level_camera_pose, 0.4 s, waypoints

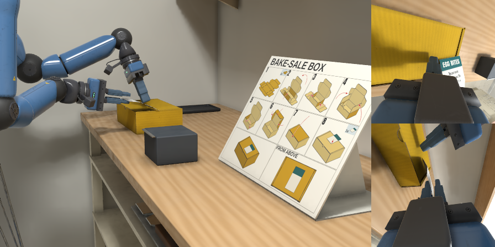R -194 215 1476, 91 17 39, 16 -98 7, 12. L -141 235 1590, 36 91 -21, 30 -33 -90, 0. Base. Camera 1196, 0 20 98, 100 1 0
R452554619591517539516402507012 L465559647536591479530467410000 B500500500

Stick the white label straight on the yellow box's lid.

L465562647536591479530467410000
